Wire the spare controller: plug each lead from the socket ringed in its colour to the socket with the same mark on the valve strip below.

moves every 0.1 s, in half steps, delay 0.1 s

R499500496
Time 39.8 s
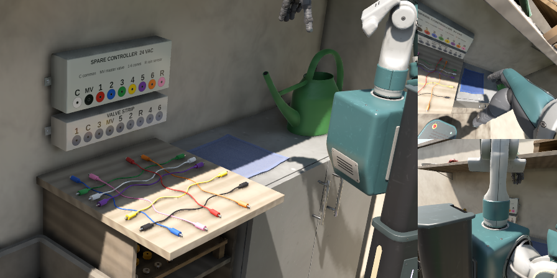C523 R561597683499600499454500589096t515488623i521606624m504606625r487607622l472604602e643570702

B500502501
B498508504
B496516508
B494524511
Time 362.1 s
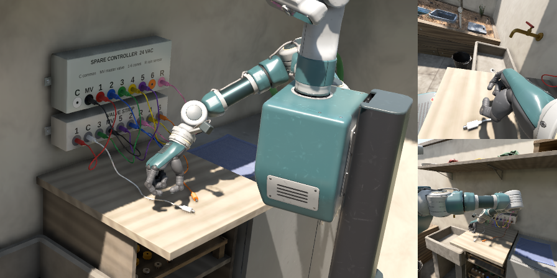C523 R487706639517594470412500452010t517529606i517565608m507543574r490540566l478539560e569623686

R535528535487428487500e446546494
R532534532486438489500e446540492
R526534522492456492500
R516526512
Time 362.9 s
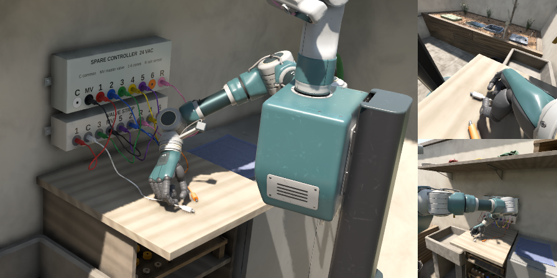C523 R496715647540588476449499414010t517529606i517565608m507543574r490540566l478539560e556633685

hold
R507502497500502500500
R513506495500504500500
R520514492502508500500
R523518491502508500500
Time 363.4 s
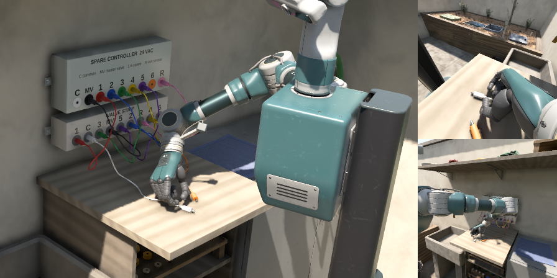C523 R497716646540588475448500415010t517529606i517565608m507543574r490540566l478539560e558633685

R518520492
R510520494500502500500t500502500i500498500
R503516497i500497499r500500499l501500499
R501510496i500499500r500499500l501500500
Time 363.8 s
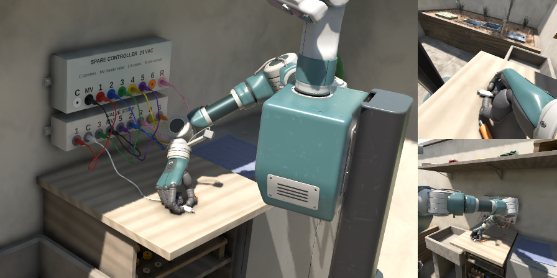C523 R500720645539588474445500417010t517529606i517564608m507543574r490540566l478539560e561634685

Ri500498499
R502506498t500504499i501496499m500500498r500500498l500500498
Rt500506498i501495498m500500497r500500497
Ri501495498m500500497r500500497l501500497
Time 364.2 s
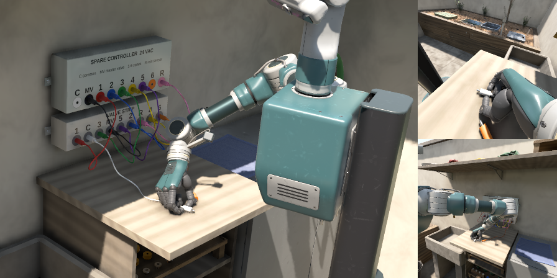C523 R500721645539588474444500417006t518531605i518561607m507543573r490540566l479539559e560635685

Rt500504499m500500497r500500497l501501497
Ri500497500m500500497r500500497
Rt499504500i500496500m500500497r500500497l500500498
Rm500500497r500500497l500500498
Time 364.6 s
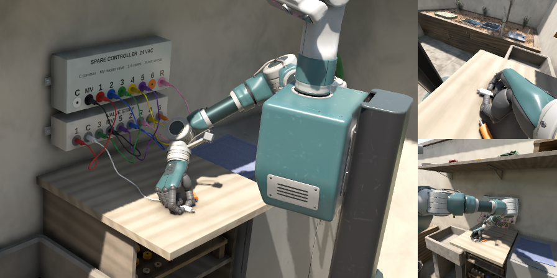C523 R500721645539588474444500417002t519534604i519559606m507543569r490540561l479540555e560635685

Rt500505499i501496499m500500497l500500498
hold
Ri501495498m500500497r500501498l500501498
R502502498t500510496i501491496m500501499r500501499l500501499
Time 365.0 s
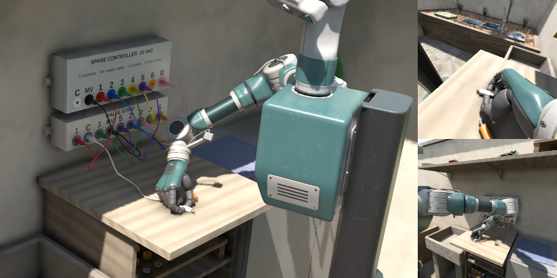C523 R500721645539588474444500417001t519535605i519558606m507543566r490540559l479540553e560635685

R500496498t501516492i503485492r499502499
R496480501500502500500t501518490i503484491m500501499
R487458505500506500500t501517491r500501499l500501499
R476436507500514500500t501513494i502488494m500501498r500501498e511472505
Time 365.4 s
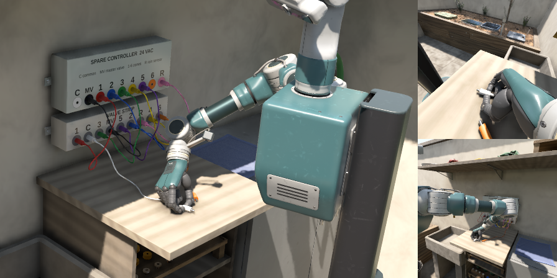C523 R500720646539588474444500417000t518536605i518558607m507544564r490541557l478541552e561635685

R466420507500524500500t501508496i501492496l500501498e515462505
R457410511500534500500r500501499l500500499
R450408511500542500500
R446410510500550500500
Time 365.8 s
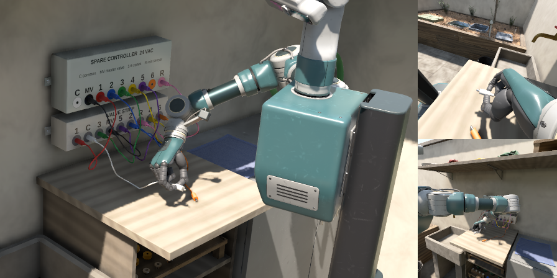C523 R492704648534588468431500428001t518535606i518558607m507545562r490542555l478542550e565628686

R444412510500558500500
R440416511500568500500
R440424513500576500500e529468498
R444436510500574500500t501510495i502491495e525464497
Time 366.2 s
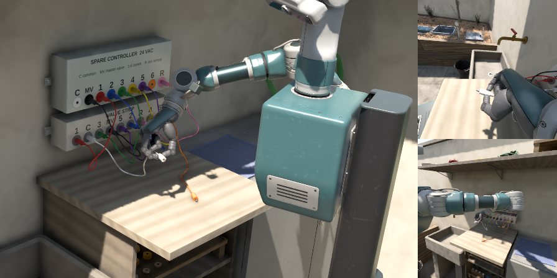C523 R479685650517588457407500463002t518535606i518558607m507545562r490543555l478542550e572622686

R453452508500566500500e515464497
R460462505500562498500t501512494i502489494e507468497
R462466506500560498500t501514492i502487492
R466472507500558500500t502516491i503485491e490480498
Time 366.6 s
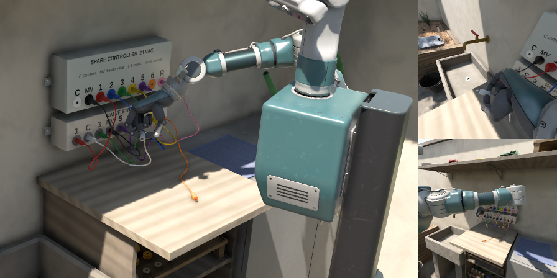C523 R468674653495589454401500512001t518535606i519558607m507545562r490543555l478542550e575614686

R466476507500556500500t502518489i503484489e487500501
R465478509500558500500t502516491i501485491e479514503
R462480512500566500500t503518489i503484490e463510502
R457480517500574500500t503519488i504483489e443494497
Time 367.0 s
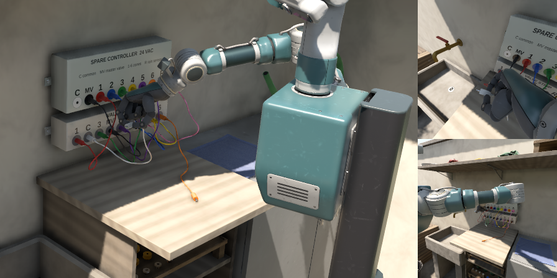C523 R460668655477589460414501552001t517536606i519558607m507545562r490543555l478542550e571613686

R452482520502582500500e416480489
R447484527502590498500
R441486534502598498500
R437492541502600498500e361484454
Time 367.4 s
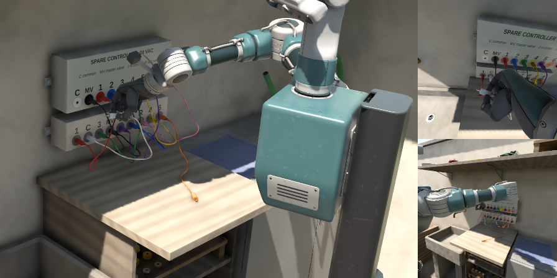C523 R449665661458588480457501590001t518536606i518558607m507545562r490543555l478542550e554610684

R437500545504600499500e358490439
R443504543507596497500e364504428
R451510536511586496500e376516421
R463512529516572493500e391526418
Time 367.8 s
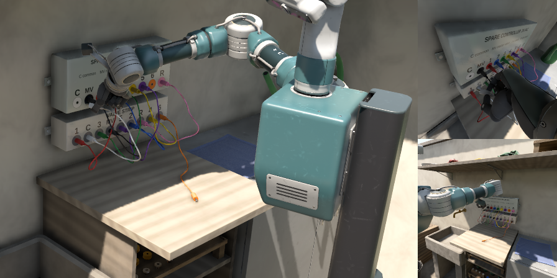C523 R435664671456589513527499596001t518536606i518558607m507545562r490543555l478542550e525608672

R475512519516556491500e409528422
R488510510512536492500
R495504503509520496500t502516491i503485491
R500500502505508497500t502511494i502489494r499501499
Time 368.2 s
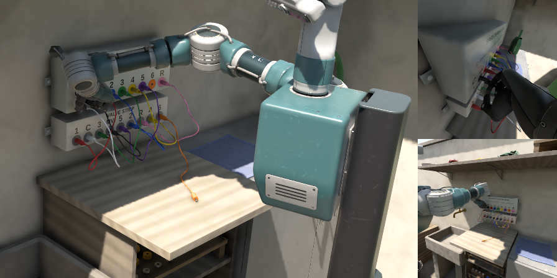C523 R429667677471588537564488576001t518536606i518558607m507545562r490543555l478542550e507613657

Rt502508496i502492496
Rr500501500
hold
Ri501492496
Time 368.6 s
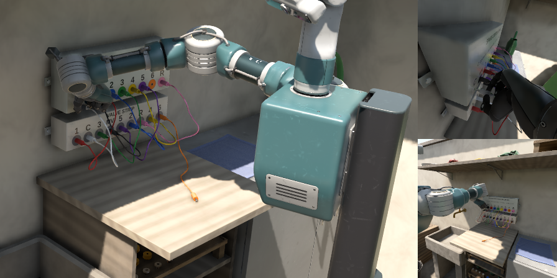C523 R430667677474588540566486574002t519535606i519558607m507545562r490543555l478542550e505614655

hold
R501496496497506497500
R497494497492514492500
R494496499492514492500
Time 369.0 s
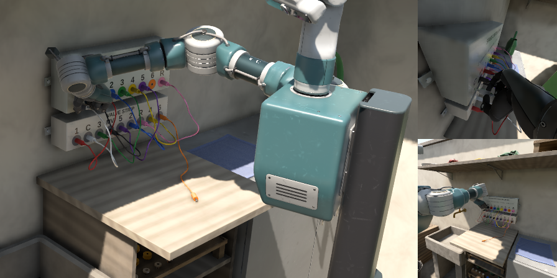C523 R429667677475588540567486573002t519535606i519558607m507545562r490544555l478542550e505614654

R494498501497506495500
R498498502502500500500
R500498502507498506500
R500498502508498508500
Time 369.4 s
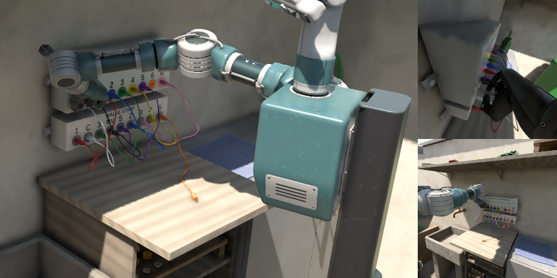C523 R428667678481590538571486569002t519535606i519558607m507545562r490544555l478542550e501615650

R498498502508500508500t501511494i501490494
R496498501506500508500t502513493i502488493
R495498503505498505500t503515492i503486492
Rt503517490i502484490
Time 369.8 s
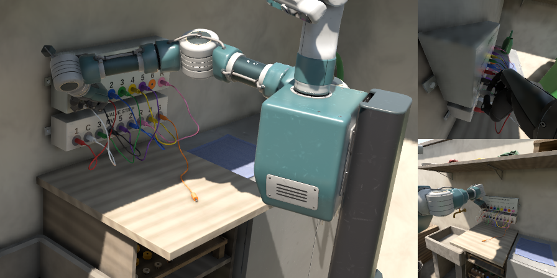C523 R428667678476587543571486569001t518535606i520558607m507545562r490544555l478542550e502615651

Rt504519488i501482487
Rt505520487
Ri504482487
Rt505520488
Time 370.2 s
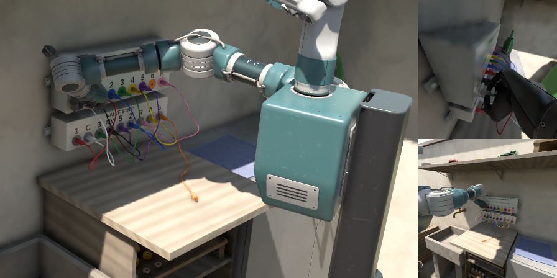C523 R427667679474586543571486569001t517536606i519558607m507545562r490544555l478542550e502615651

Rt505521487i504481487
R498498502
R495498503
R493498505
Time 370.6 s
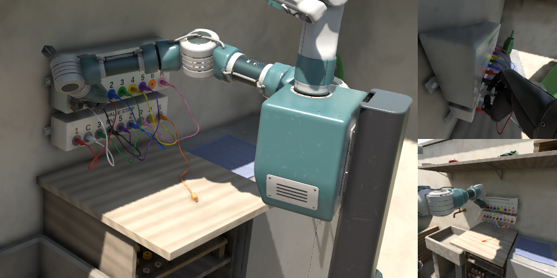C523 R427667679474586543571486569001t516536606i518558607m507545562r490544555l478542550e502615651

R492498506
R492498506
R492498508
R490498510
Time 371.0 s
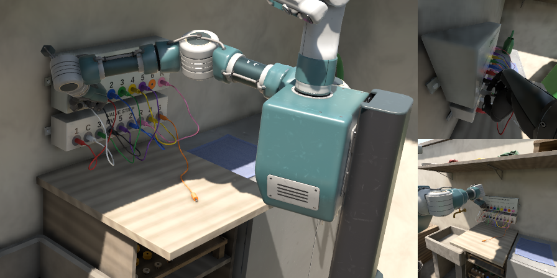C523 R427667679475586543571486569001t516536605i518558607m507545562r490544555l478542550e502616650

R490498510
R487500511
R490500508
hold
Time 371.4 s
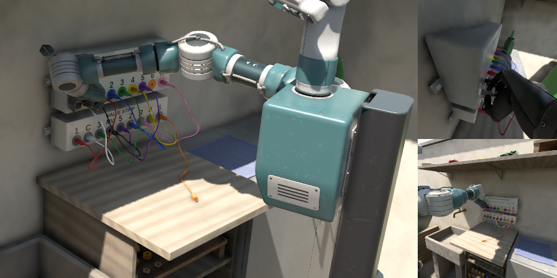C523 R426667680475586543571486569001t515536605i518558607m507545562r490544555l478542550e501617649

hold
R495498505t503515492i503486492
R497498503t501505498i501495498
Rt500499500i500501500
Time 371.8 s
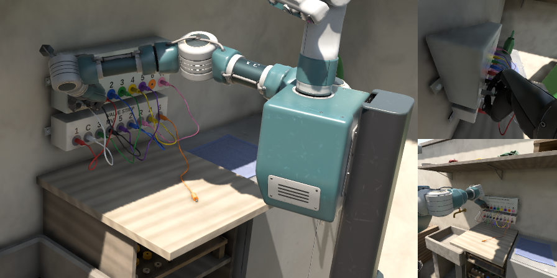C523 R426667680474586544571486569001t515536605i518558607m507545562r490544555l478542550e501617649

R498500502t501498500
R503500497t501498501i500501500
R508496490t501497500i500502500
R518488484495498503500t500496501i499504500
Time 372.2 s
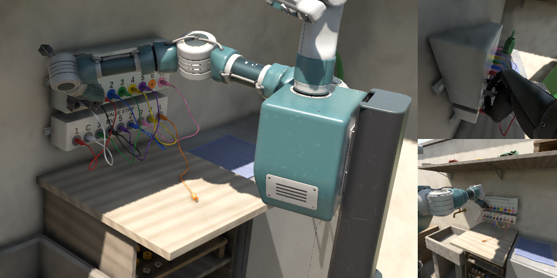C523 R425667681474586544571486569004t515534605i518560608m507545562r490544555l478542550e501616650

R525480479492494506500t500497500i500503500e529476533
R537474482492476506500t501498500i500503500m500499505r500499502l500499501e553464557
R547474484493456505500t501499500m500499506r500498506l501498505e581464578
R554482488493434503500m500500506r500496506l501498504e609468590
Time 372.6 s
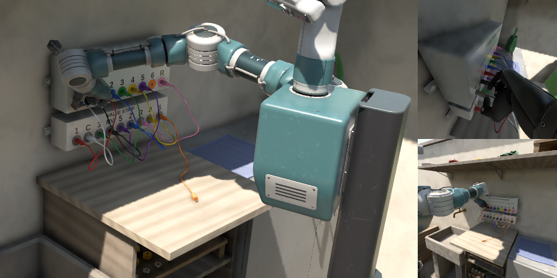C523 R429664677468587538565491575009t516530606i518564608m507545563r490543556l478542551e508611658

R556488488496420501500t501499501m499500506r500498506l501499506e626476588
R561496485498408500500m499499505r500500504e642490581
R562502479498400500500m500499504r500501503l500500504e658508573
R564508478496396499500r500500502l500500502e667524558
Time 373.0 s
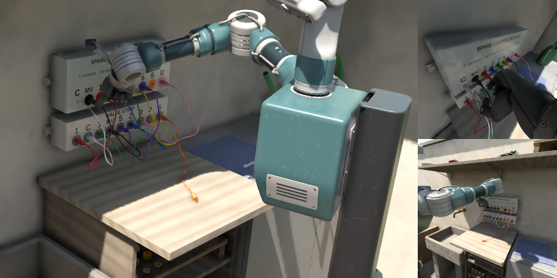C523 R441661675453587513515494599010t517529606i518565608m506544572r490540564l479539557e535606676

R565510476496396499500e663530539
R561512477498404500500m500500501e639532521
R550514480498420500500r500500501e601518506
R541516483498430500500
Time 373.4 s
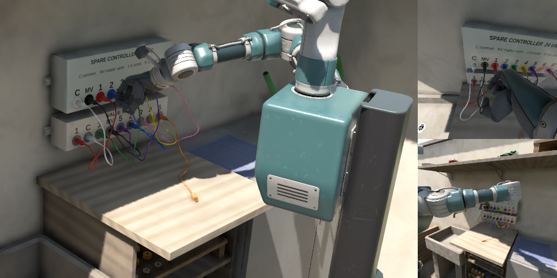C523 R454663670458588477445495583010t517529607i518565608m506543574r490540565l478539559e568611685

R538514484498436500500
R540514486500440500500
R540518488500444500500
R540520486500444500500
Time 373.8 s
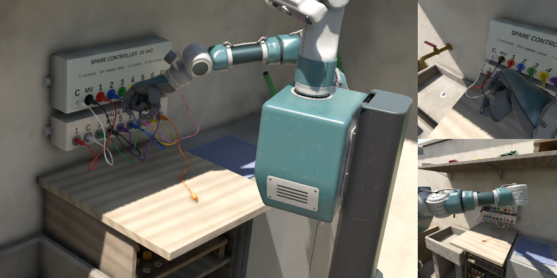C523 R464667666474588459412497548011t517529607i518565608m506543574r490540566l478539559e580614685

R545524483500438500500e514540503
R551530481500432500500e505544503
R557538482500428500500
R566548480502424500500
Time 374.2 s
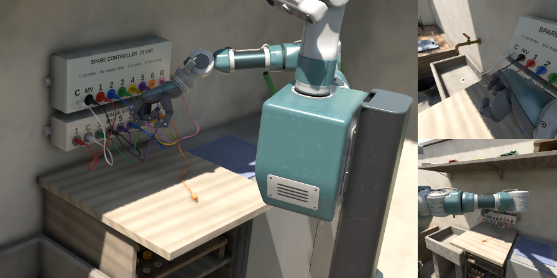C523 R474672663495588452400497506011t517529607i518565608m506543574r490540566l478539559e583621685

R578564481502420498500
R584580490500436498500e492534498
R580592502500458498500e509528498
R572600516502494498500
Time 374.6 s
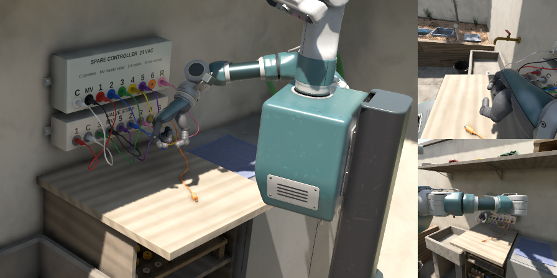C523 R490686661520588457411498455011t517529607i518565608m506543574r490540566l478539559e580626686

R557598527502524498500
R542590530502538498500
R527578527502540498500
R513554517502528498500
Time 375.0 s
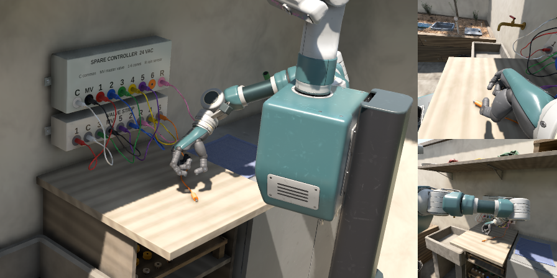C523 R503707666517588456407499463011t517529607i518565608m506543574r490540566l478539559e588630684

R503530507
R498512498
hold
R503498497500502500500
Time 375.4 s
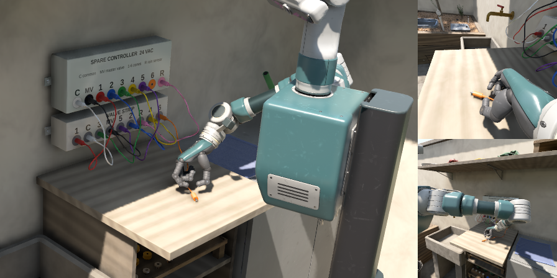C523 R504715669512588454403500475011t517529607i518565608m506543574r490540566l478539559e589631684

hold
hold
R501500494
R503504488500498500500
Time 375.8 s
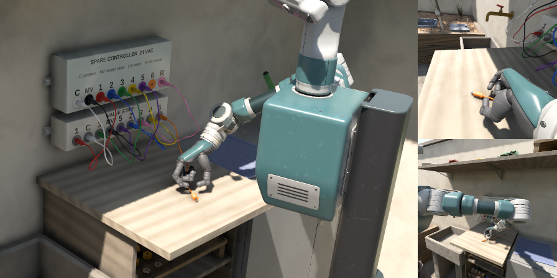C523 R504715668512588454403500475011t517529607i518565608m506543574r490540566l478539559e590631684

R506512481
R507518479
R506520483
R505520489502498500500t501502500i500498500
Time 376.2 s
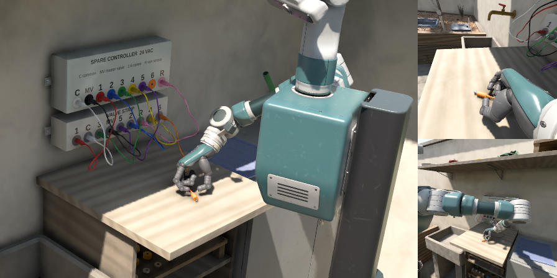C523 R505718666512588454403500475011t517529607i518565608m506543574r490540566l478539559e590631684

R501516494t501502499i500498499r500500499
R501510496t500501500i499499500r499500500
Rt500501499i500499499
Rt500503499i501497499m500500498r500500498l500500499
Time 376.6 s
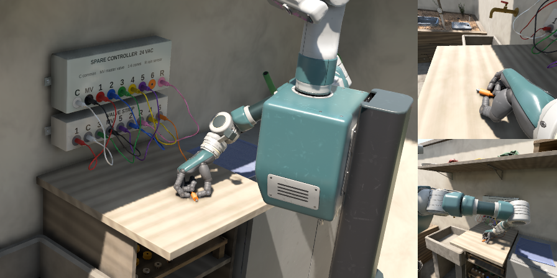C523 R505721665512588455403500474008t518530606i518563607m506543574r490540566l478539559e589633684

R500504498t500506498i501494498m500500497r500500497l501500497
Rm500500497
Rm500500497r500500497l501501497
Rt499504499i500497499m500500497r500500497
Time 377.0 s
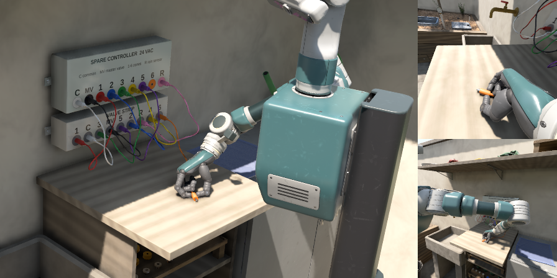C523 R505721665512588455403500474002t519534604i519559606m506543571r490540563l479540557e588633684

Rt500504499m500500497l500500498
Ri501496499m500500497r500500497l500500498
Rt500504499m500500497l500500498
hold
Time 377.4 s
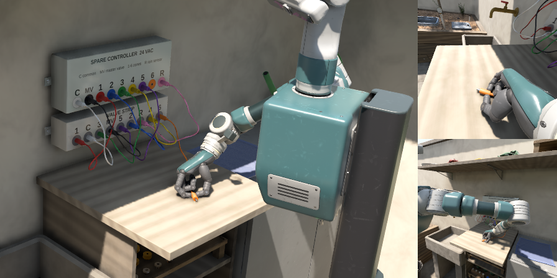C523 R505721665512588455403500474001t519535605i519559606m506543567r490540560l479540554e588633684

Ri500496499m500500497r500501498l500501498
R501500496t500508497i501492497m500501498
R500494498t501514493i502487493r500502499
R498480502500502500500t501518490i503484491
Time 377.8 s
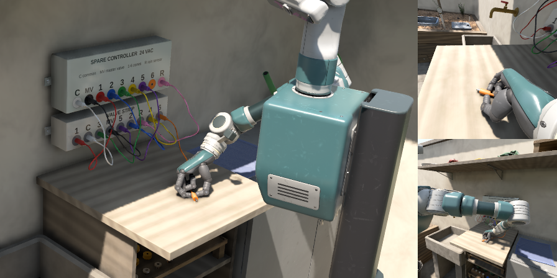C523 R505721665512588455403500474001t518535605i519558606m506544564r490541557l478541552e588633684

R488456499500504500500t501515492i501487492m500501499r500501499
R475436494500508500500t501511495i500490495m500501498r500501498l500501499
R459418489500514500500t502508496i498493497
R450408487500524500500t504508496
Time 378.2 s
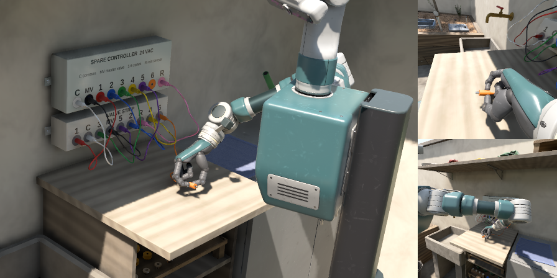C523 R501711665510588454402500478000t516536606i522558606m506545562r490543556l478542551e590631684

R445406490500536500500
R448410496500546500500
R452418504500554500500
R459424511498558500500m500500501
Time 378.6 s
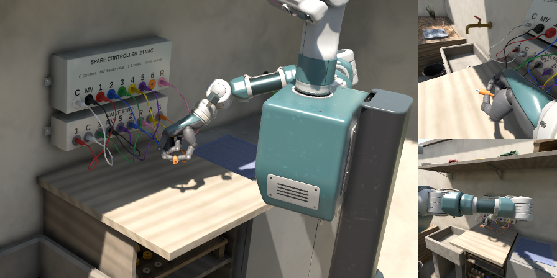C523 R489692664497589454400500506001t518536606i519558607m506545562r490543556l478542551e594627683

R466432515498560500500t502510495i501491496
R475440521500562500500t501512493i501490494
R480444526500564500500t502514492i502487493
R486446536500572500500t502516490i503486491
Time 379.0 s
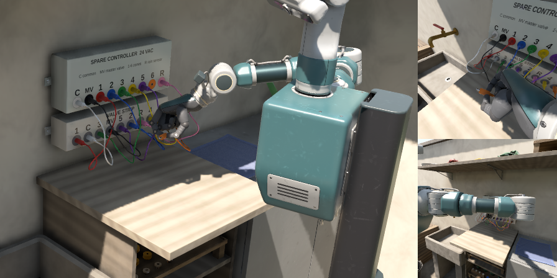C523 R482678668478588459413501549001t518536606i518558607m506545563r490543556l478542551e597625682

R490448543500580500500t502518489i503484490
R495450556502586500500
R504456575502594500500i504483489
R510464592500598500500
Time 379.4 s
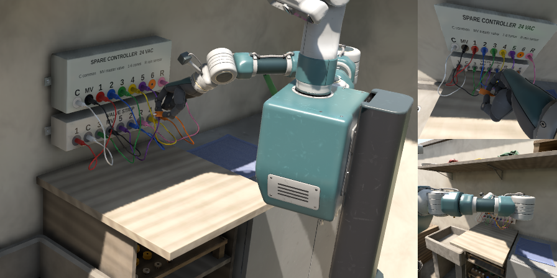C523 R480667680458588479455500589001t518536606i520558607m506545563r490543556l478542550e595624683

R512476603498596500500
R508486610497588497500
R501496615494580499500
R492504615494570501500
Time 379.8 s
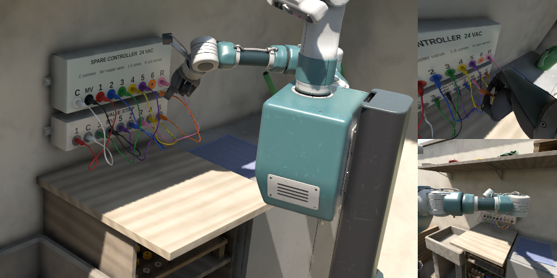C523 R481662704453588508520502598000t518536606i518558607m506545563r490543556l478542550e583624685

R489512604493560503500
R487516585493550503500
R485520558496538501500
R484520533498528500500
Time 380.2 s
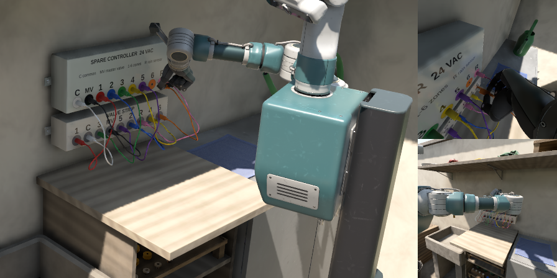C523 R478664725457588521558508581000t518536605i518558607m506545563r490543556l478542550e569626686

R488514516500518500500t503517490i504484490
R493506505500510500500t502513493i502488493m500500499
Rt502508496i502492496r499501499
Rt500508496
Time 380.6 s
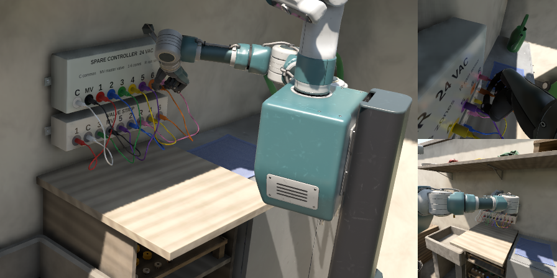C523 R476667729460588526567509574001t518536606i518558607m506545562r490543556l478542550e561627686

hold
Rt500509496
hold
R500498498498500498500
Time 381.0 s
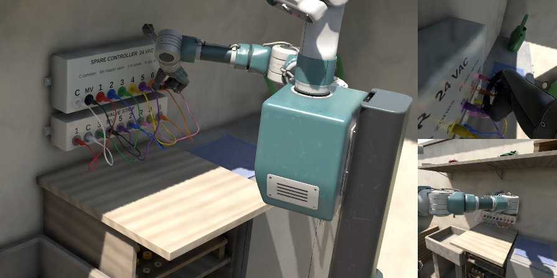C523 R476667729460588526567509574001t518536606i519558608m506545562r489544555l478542550e561627686

R498498500495500495500
R496496501494500492500
R493496503492502490500t501511495i501490495m500500501r500500501
R495498503494502492500
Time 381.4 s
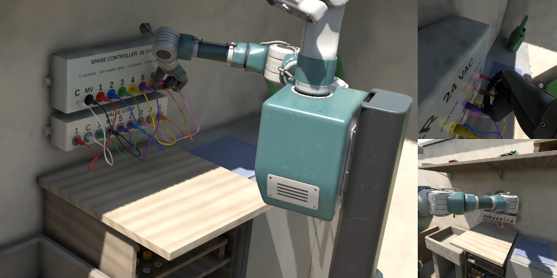C523 R475667729464591522567509573001t518536606i519558608m506545562r489544555l478542550e559627685

R495498503t501510495i501491495
R497498503
R498498502503500503500
R496498499506500508500t501512494i502489494
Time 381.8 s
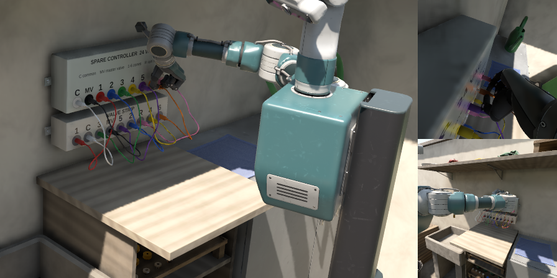C523 R474667730466592521568508573001t518536606i518558608m506545563r490543556l478542551e555627685

R496500499506500508500t502514492i503487492
R496498501506500508500t502516491i503485491
R495498503505500505500t503518489i504483489
R493498503t503519488i504482488
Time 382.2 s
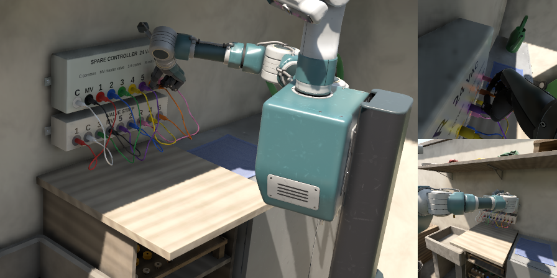C523 R474667731462589525568508573001t517536606i518558608m506545563r490543556l478542551e556627685

R493498505502500502500t504520487i505481487
R493498505
hold
hold
